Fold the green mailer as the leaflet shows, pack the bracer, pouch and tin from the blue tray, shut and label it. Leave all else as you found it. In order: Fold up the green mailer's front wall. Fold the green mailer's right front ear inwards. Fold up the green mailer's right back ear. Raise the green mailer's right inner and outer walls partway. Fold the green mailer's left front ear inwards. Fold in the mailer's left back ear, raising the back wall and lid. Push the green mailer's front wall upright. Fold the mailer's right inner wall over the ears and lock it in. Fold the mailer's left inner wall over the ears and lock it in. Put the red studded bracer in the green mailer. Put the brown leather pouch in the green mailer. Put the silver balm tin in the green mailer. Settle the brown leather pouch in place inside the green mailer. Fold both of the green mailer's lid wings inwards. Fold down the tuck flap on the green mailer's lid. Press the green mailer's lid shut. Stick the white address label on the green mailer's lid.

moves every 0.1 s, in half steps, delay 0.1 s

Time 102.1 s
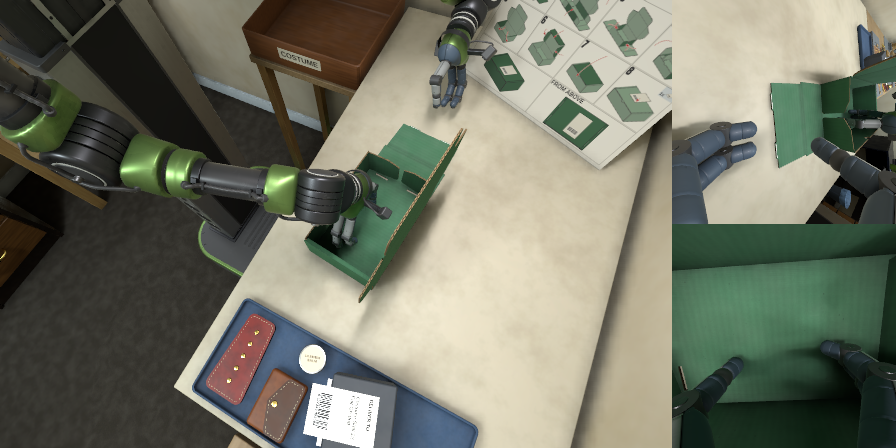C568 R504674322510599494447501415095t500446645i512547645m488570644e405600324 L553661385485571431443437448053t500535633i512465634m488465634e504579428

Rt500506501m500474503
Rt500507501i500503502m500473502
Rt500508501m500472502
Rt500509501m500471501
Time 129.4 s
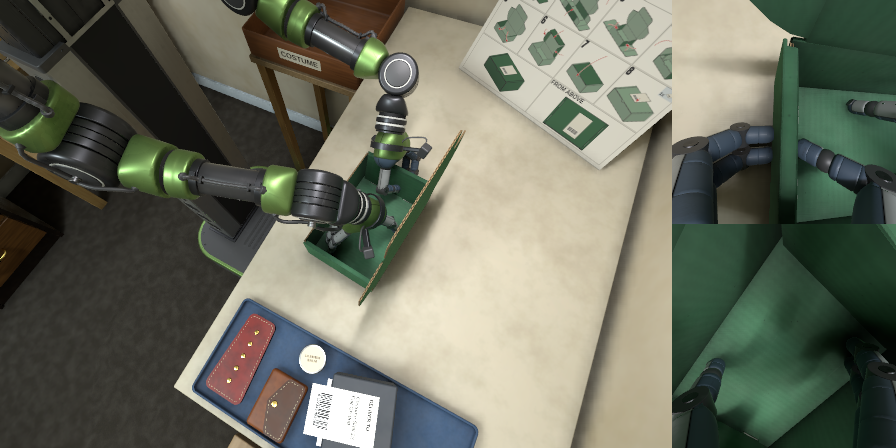C568 R505674312500600498402500479126t500425646i512574646m488574647e405600324 L528674341525591466440487421018t500519627i512483629m488483629e454601417

L504506500493504509500
Ri500497502m500478506 L504506500484510520500
L504506500475516529500
Rm500479505 L504506500473516529500
L502508498493506513500
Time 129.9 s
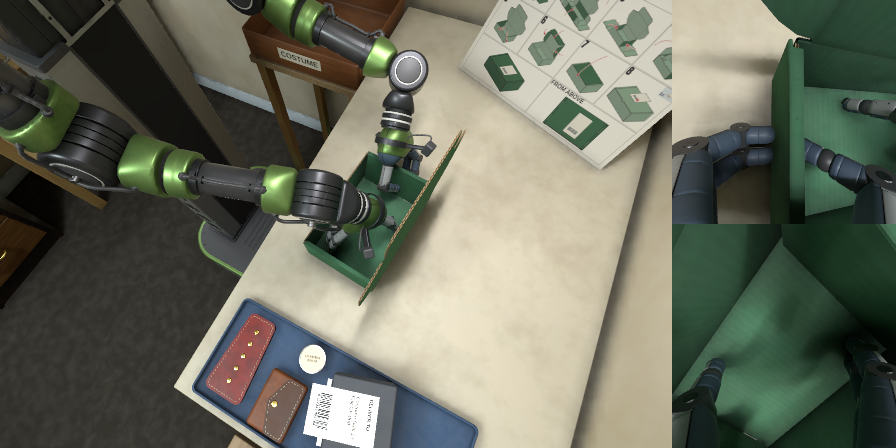C568 R505674312500600498402500479126t500425646i512574647m488574647e405600324 L528674341515590458439475425019t500520629i512484627m488484628e459600415

L500510498517494494500t500483490i500511495m500511494
Rt500501500 L500510496537484478500
Rm500478506 L500512498541480470500
L500514498539480470500
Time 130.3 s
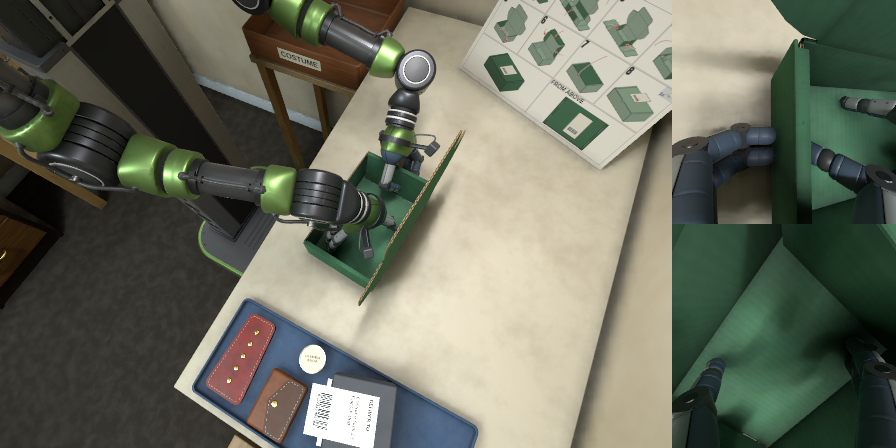C568 R505674312500600498402500479126t500425646i512575647m488574646e405600324 L528674341512590458439474426018t500520628i512484626m488484627e459600415

L502514500531484473500t500486494
Ri500497501 L502512502512494485500t500488496m500513493
Rt500502501 L504506502492502499500t500490498i500513494
Ri500497500 L504504502479508506500
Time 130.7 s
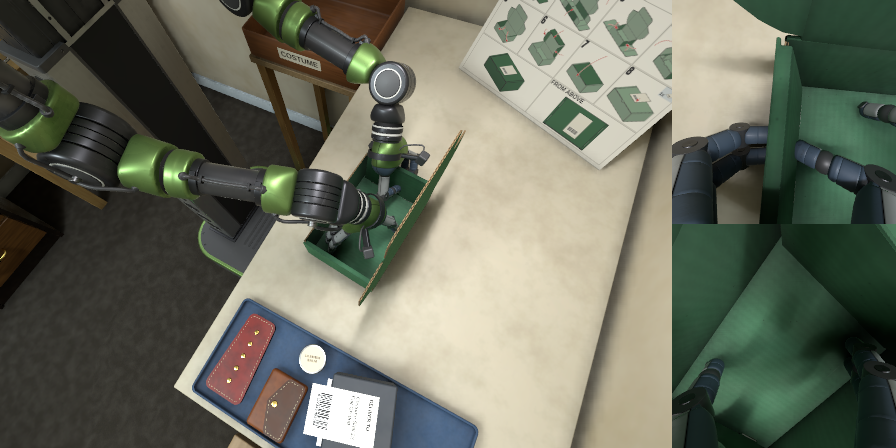C568 R505674312500600498402499479126t500424645i512574647m488574647e405600324 L528674341531593480445500417016t500516624i512483628m488483629e453601416

L504502502477510510500
L504502500483508506500
L504504500490504503500
Lt500487494i500512492
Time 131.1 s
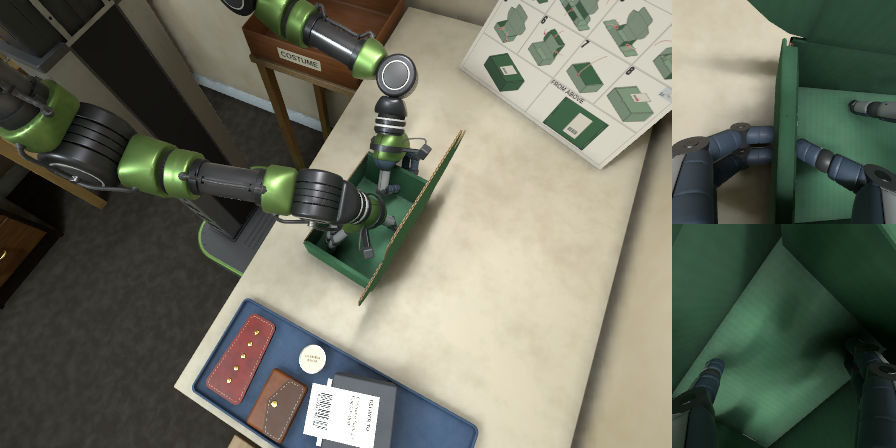C568 R505674312500600498402499479126t500425645i512574646m488574647e405600324 L528674341526591467441488420017t500518627i512484628m488484629e454601417

hold
Ri500497502
hold
Rt500502502
hold
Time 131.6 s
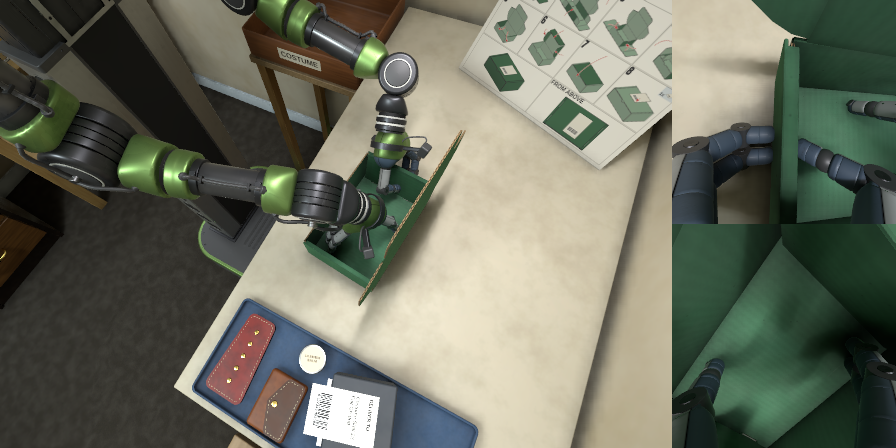C568 R505674312500600498402499479126t500425645i512574647m488574647e405600324 L528674341525590466441486421017t500518627i512484628m488484628e454601417

hold
L504506500493506509500
L504506500484510520500
Rt500502500 L504506500475516529500
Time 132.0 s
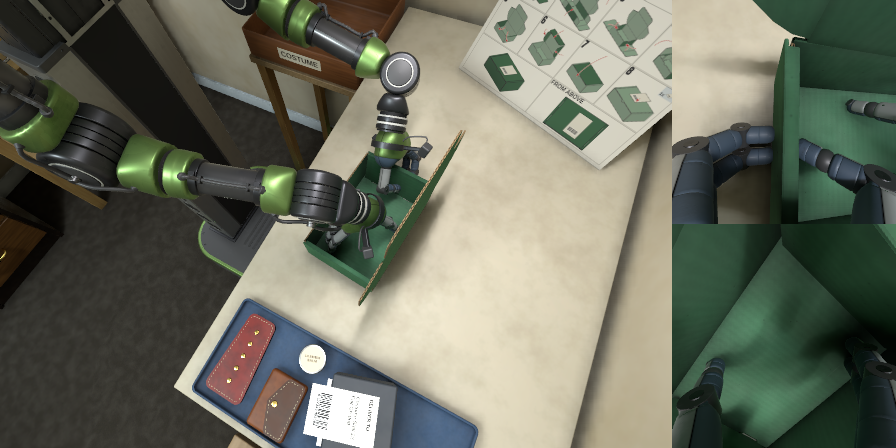C568 R505674312500600498402500479126t500425646i512574647m488574647e405600324 L528674341522590463440483422017t500518627i512484628m488484628e455600417

L504506500475516529500
L502506498492506515500
Ri500497501 L500508498517494494500t500485492i500510496m500511495
L500510496535484478500
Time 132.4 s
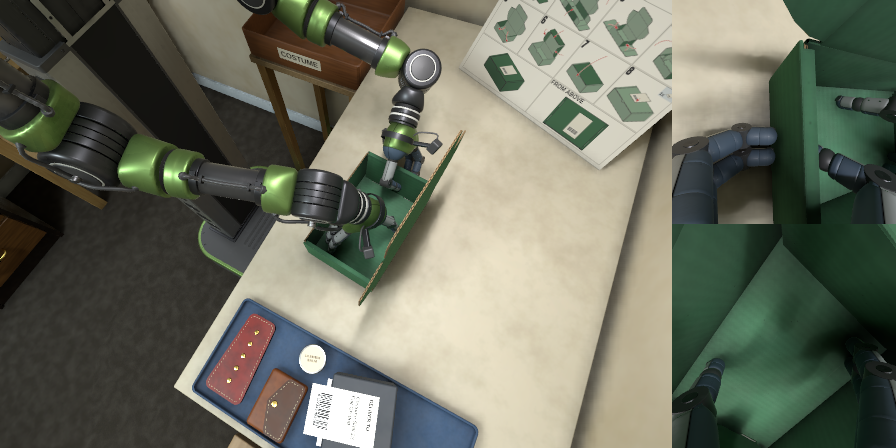C568 R505674312500600498402500479126t500425646i512574647m488574646e405600324 L528674341508588454438468428017t500519629i512485626m488485627e462599414

Rt500502500 L500512498542480468500
L500514498540480468500
L502514500531484473500
L502510500511492487500t500489496i500511495
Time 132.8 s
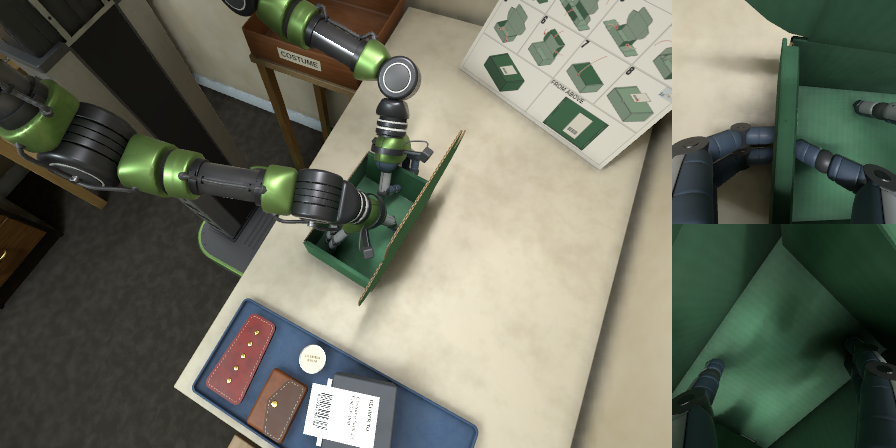C568 R505674312500600498402499479126t500425645i512574647m488574647e405600324 L528674341527593476443495418015t500516625i512484627m488484628e455600415

L504506502492502499500
Rt500503502 L504504502479508506500
L504502502477510508500t500491498i500512494m500512493
L504502500483508506500
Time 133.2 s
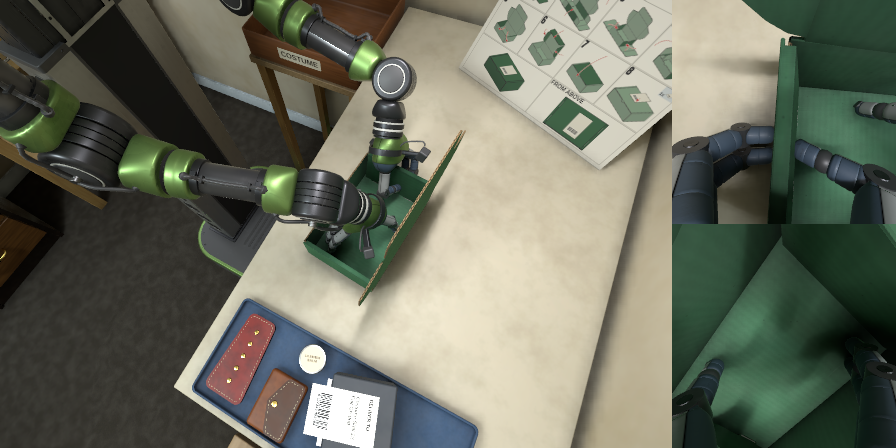C568 R505675312500600498402499479126t500424645i512574647m488574647e405600324 L528674341528592472442493419015t500516626i512484628m488484628e453601416

Lt500489496i500512493
Lt500486494i500514493m500514493
L504504498498500500500
hold
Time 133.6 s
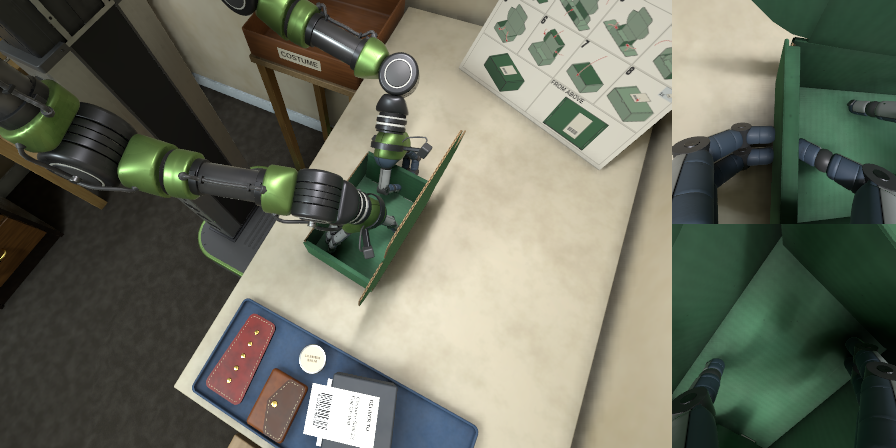C568 R505674312500600498402500479126t500425645i512574647m488574646e405600324 L528674341525591466440487421015t500517627i512484628m488484628e454601417

hold
hold
L505504492506498499500t500493497i500507496m500507496
L505504489515496496500t500499500i500501500m500501500
L504508486525492493500t500502500i500499500m500499500
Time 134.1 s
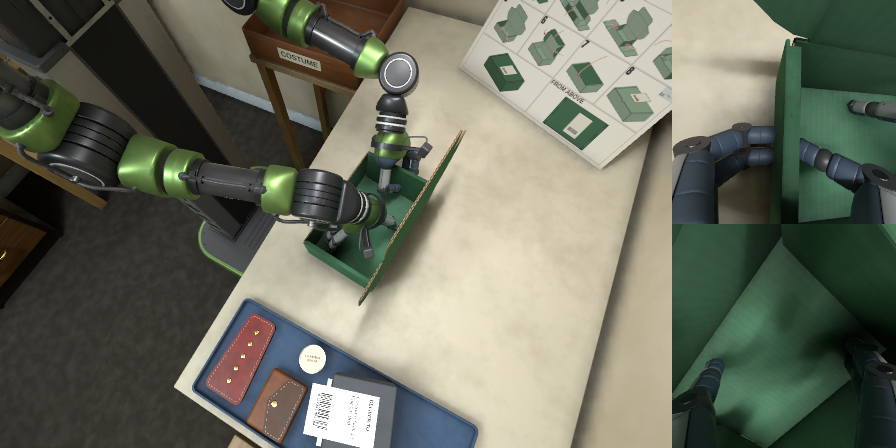C568 R505674312500600498402500479126t500425645i512574647m488574646e405600324 L528674341525591466441487420015t500517627i512485628m488485628e454601417

Rt500503502 L503512488535488492500t500503500i500498500m500498500
L503514490539486490500
L503512492537488490500t500499500i500500501m500500501
L504508496525492493500t500491496i500507498m500507498
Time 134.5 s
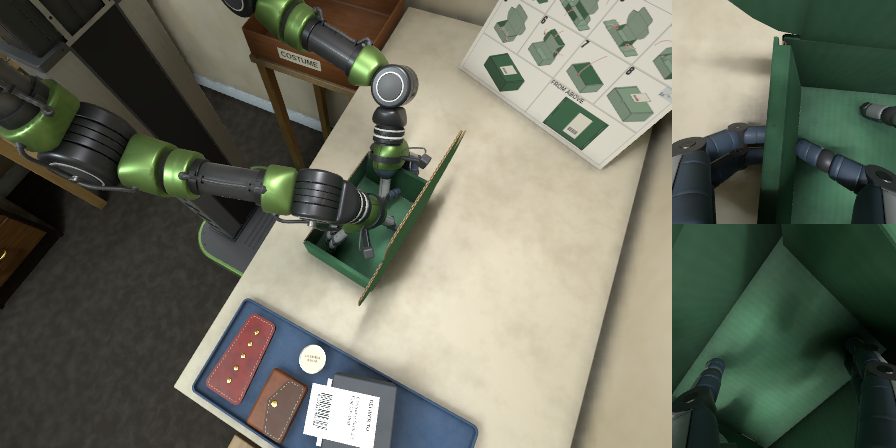C568 R505674312500600498402500479126t500425646i512574646m488574646e405600324 L528675340530594484445504416021t500519627i512481629m488481629e455600414

Rt500503501 L504504500t500484491i500513495m500513495
Lt500484490i500516493m500516493
L504502500500498500500t500486491
L502500498491502505500t500488493i500514494m500514494
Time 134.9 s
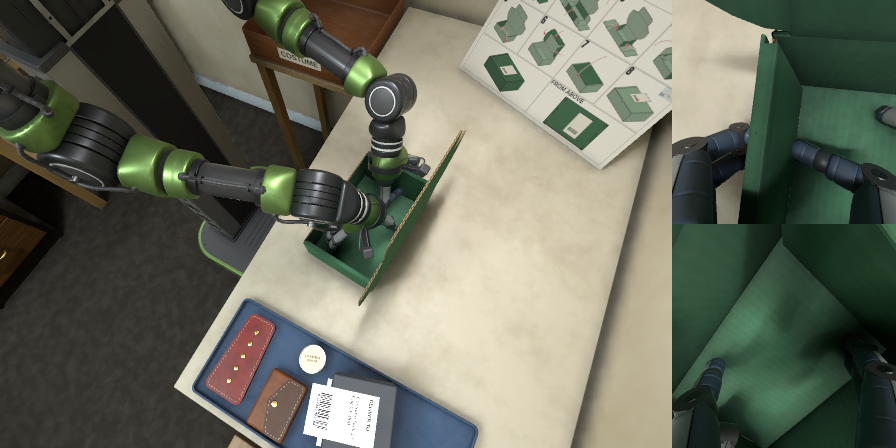C568 R505674312500600498402500479126t500425646i512574646m488574646e405600324 L529676341533594495448514416015t500514626i512482629m488483629e456600412

Rm500478507 L500498496485504508500t500491496i500513495m500513495
Ri500496502m500477507 L500498496478508514500t500493498i500512496m500513495
Rt500502500 L500498498474510515500t500492497i500513495
L500500498472510517500t500491496m500513494
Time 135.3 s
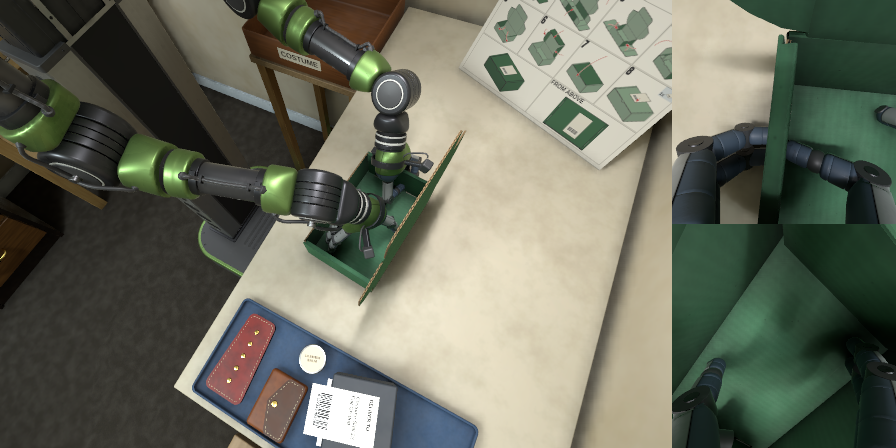C568 R505674312501600498402500479126t500426646i512575646m488575646e405600324 L529676341530595490447508416004t500508623i512487627m488487627e457600413

L500500496472510519500
L502498496474510517500t500490494
Ri500495502m500477506 L502498496474510517500t500489493
L500496496476510515500
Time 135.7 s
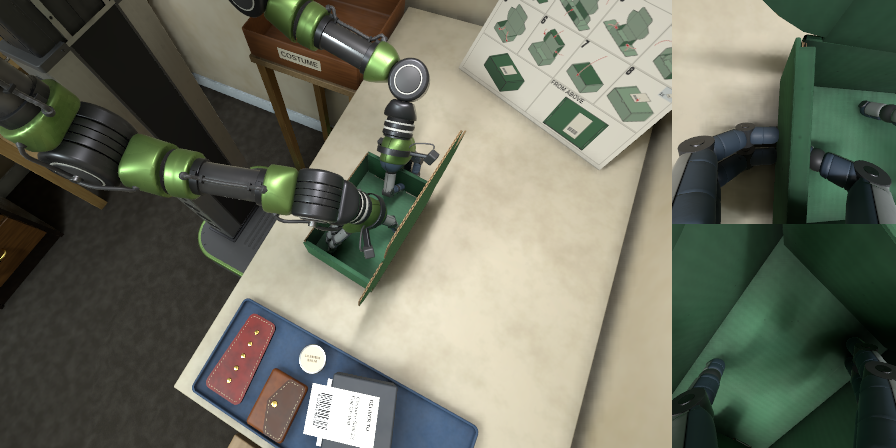C568 R505674312500600498402499479126t500425645i512575647m488575647e405600324 L529676341518594472441487420005t500510626i512488628m488488628e459599413

Rm500476506 L500496496480508514500
L501496494487506509500t500487490
hold
Rt500502502
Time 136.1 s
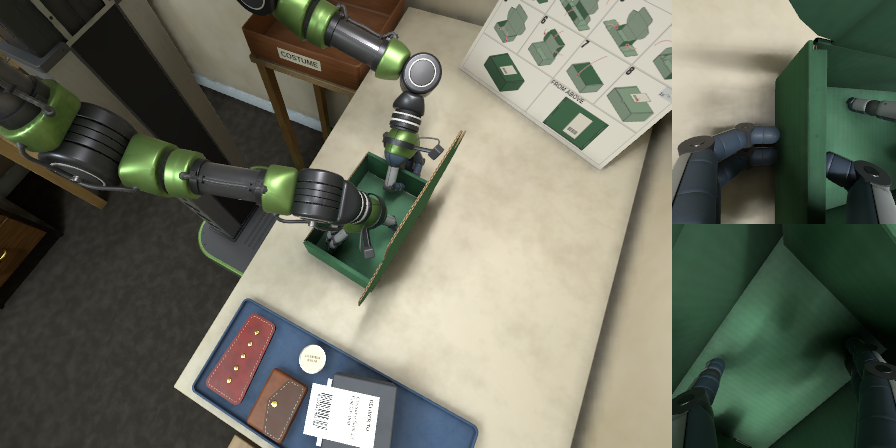C568 R505675312500600498402499479126t500425645i512574647m488575647e405600324 L529675341509591460439473425007t500511628i512487628m488487628e463599413

hold
hold
hold
hold
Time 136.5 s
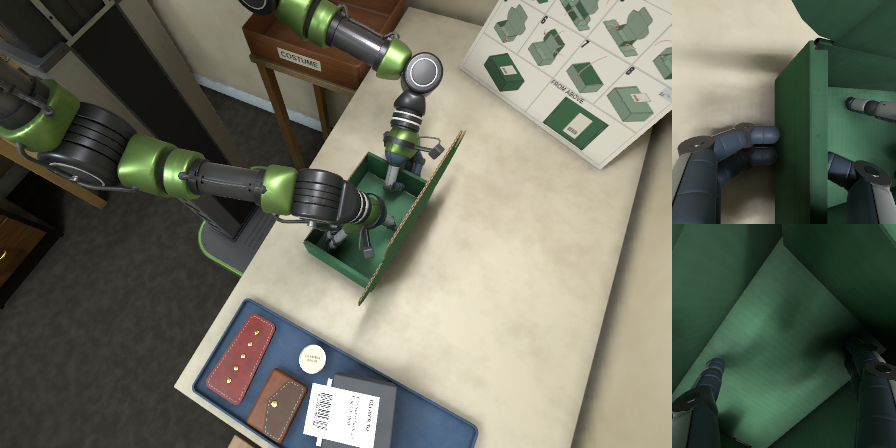C568 R505674312500600498402500479126t500425646i512574647m488574647e405600324 L529675341508591460439472426007t500511628i512487628m488487628e463599413

Rm500476506 L499496494502496482500
Ri500495501 L497494494504490464500
Rt500502500 L496492496507486451500
L496490496508484449500
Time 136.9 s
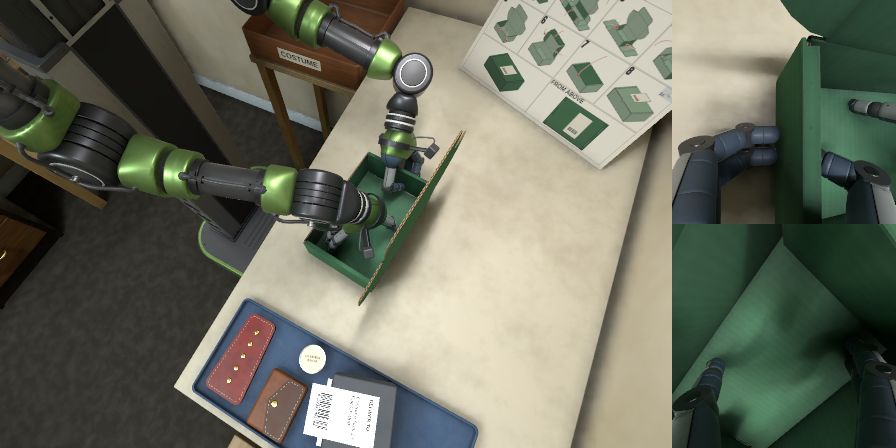C568 R505674312500600498402500479126t500425646i512574646m488574647e405600324 L529675341520590462439481423006t500511627i512487629m488487628e459600415

L498490496506482448500
Ri500495502 L498490496501482452500
L498494496496488461500
L498498498495494473500
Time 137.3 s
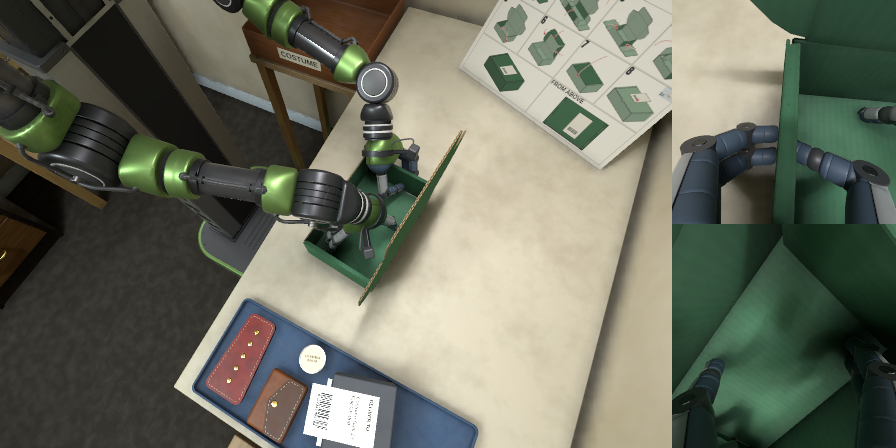C568 R505675312500600498402499479126t500425645i512574646m488574646e405600324 L530675341545583468444499417004t500509626i512488630m488488628e448601420

L498508498t500487492i500515491m500515494
L498518498495498489500
Rm500475506 L498524498
Rt500503502i500495502 L496530498t500489492i500510495m500510496
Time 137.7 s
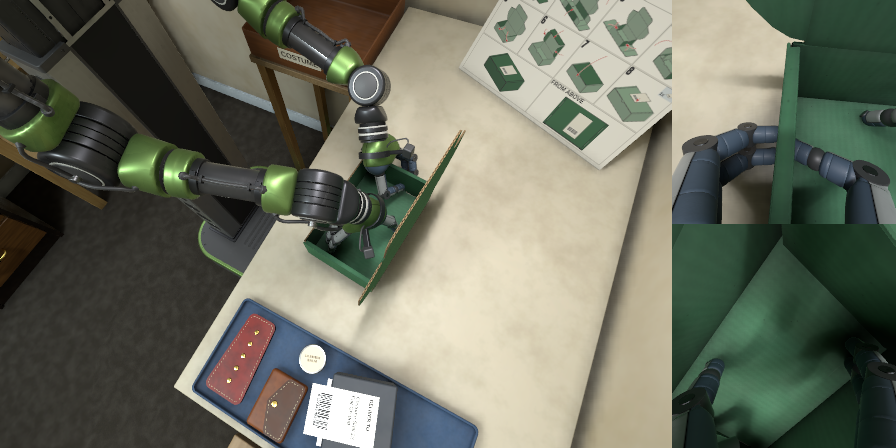C568 R505674312500600498402499479126t500425645i512574646m488574647e405600324 L530675341552580469446503416004t500510627i512489630m488489628e446601422

Rm500476506 L496534498t500496498i500503499m500504499
Ri500496502 L496536498t500501500i500499500m500499500
Lt500502500i500498500m500498500
Ri500497502m500477506 Lt500503500i500497500m500497500
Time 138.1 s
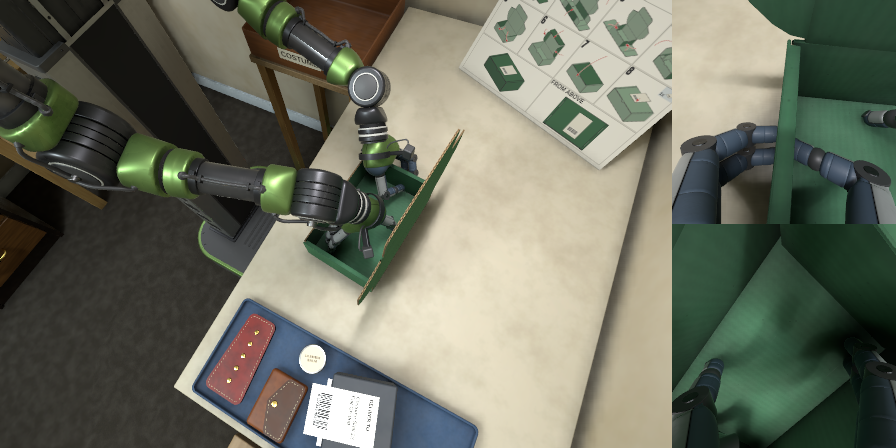C568 R504674312500600498402499479126t500424645i512573647m488573647e405600324 L530676341552580470446503416006t500511627i512488630m488488628e446601421

L498534498t500503500i500497500m500497500
Rt500504502i500497501m500478506 L498536498
Rt500505502 L498538498t500503501m500499501
Ri500498501 L498540496t500503502i500499501
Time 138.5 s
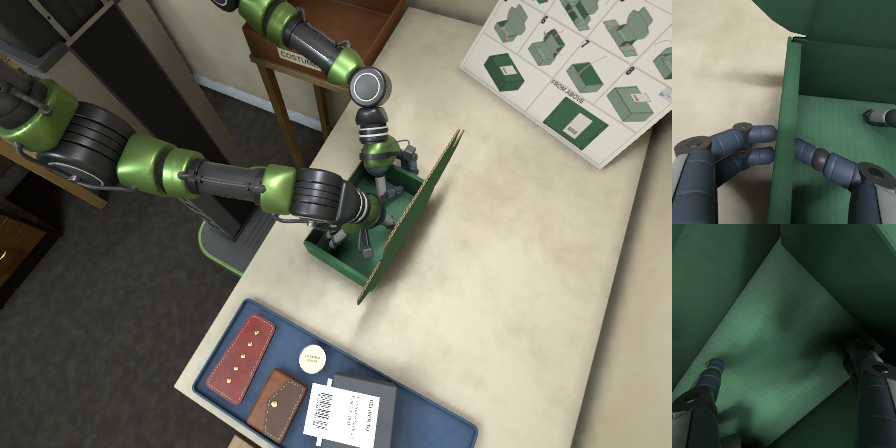C568 R504674312500600498402499479126t500424645i512573647m488573647e405600324 L530676341551581470446503416012t500514627i512485630m488485628e447601421

Lt500503502i500499501m500499502
Ri500498500m500479505
Ri500498500 Lt500502501i500499500m500499501
Rt500505502i500499500 L496542498
Rt500506502m500480506
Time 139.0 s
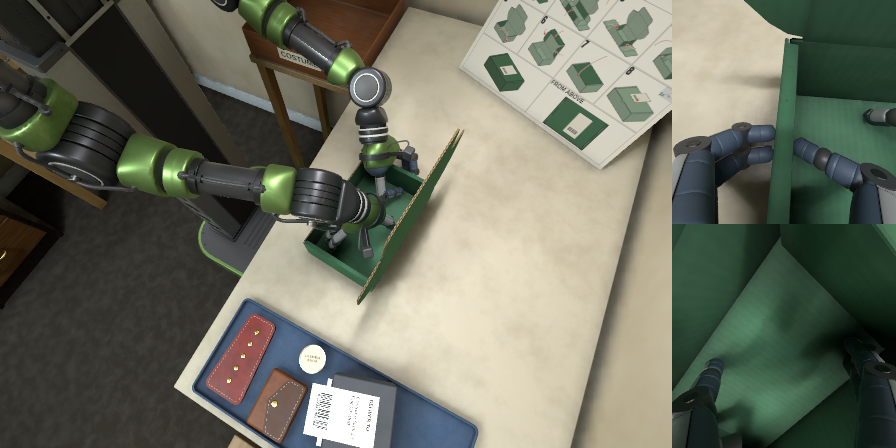C568 R504674312500600498402499479126t500424645i512573647m488573647e406600324 L530676341552580471445505417017t500517629i512483630m488484630e447601420

hold
hold
Rm500480506 L498512498487500493500t500509500i500492500m500491500
L500486496483502494500t500511500i500489500m500489500
Ri500499501 L503480494t500510500m500490500
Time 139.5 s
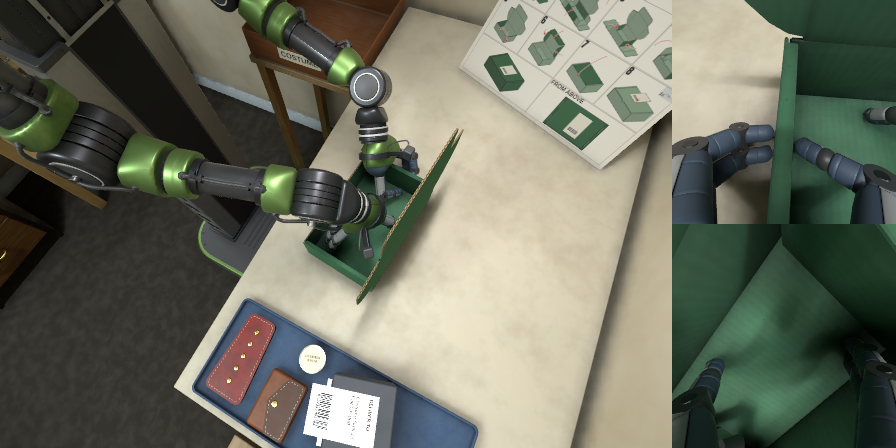C568 R505674312500600498402499479126t500425645i512574647m488574647e406600324 L530676341550581470445503416025t500522630i512480630m488480630e447601421

Ri500499501 L505478494487504489500
L500474498496502498500
R492522503t500507500i500494500m500484503 L500462498505500509500
R492504503t500512500i500486500m500484501 L502444498512500517500
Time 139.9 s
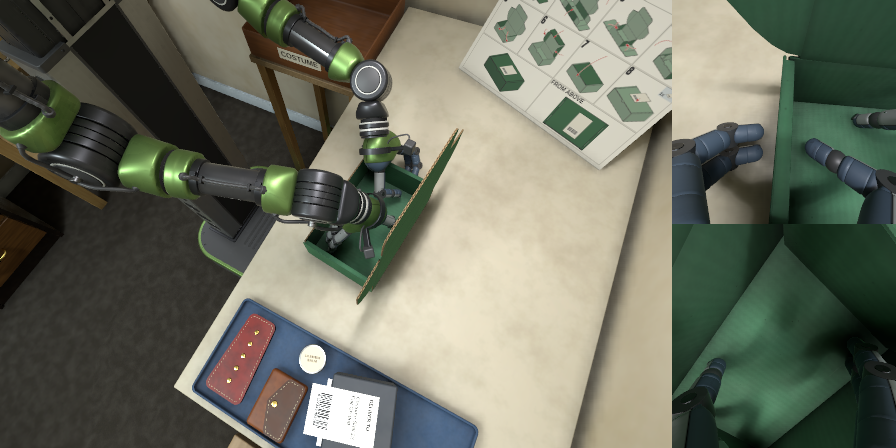C568 R505674312500600498402500479126t500426646i512575647m488575647e405600324 L530672341551579465444500417040t500529630i512472631m488472630e445602422

R494482503i500487500m500486500 L502428498517500526500
R496458504t500514501i500486501m500486501 L502418500521500530500
R498444504t500512500i500487500m500488500 L500418502523498533500
R496452504t500512500i500488500m500488500 L498440504518498522500
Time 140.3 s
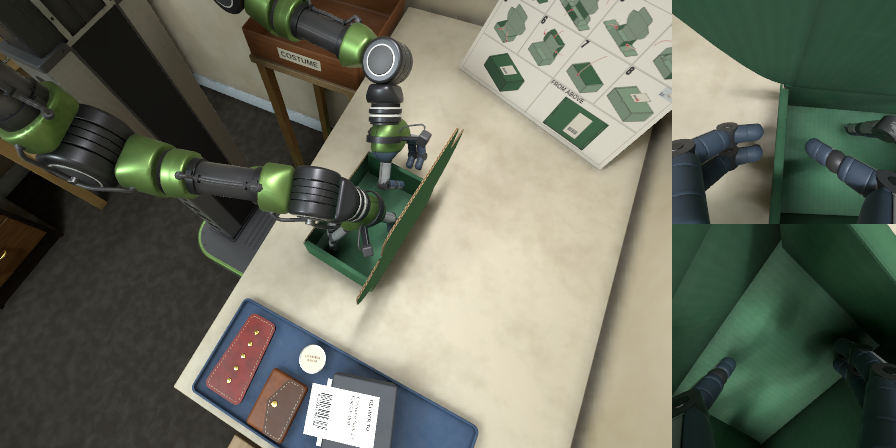C568 R505671313501600499402501479104t500439646i512561647m488561647e403601324 L530660340538589473444499417040t500529630i512472631m488472630e448601420

Rt500507500i500495500m500494500 L496468504
Rt500513501i500490501m500490501 L496490502504500504500
Rt500503500i500496500m500497500
Rt500508500i500493500m500493500
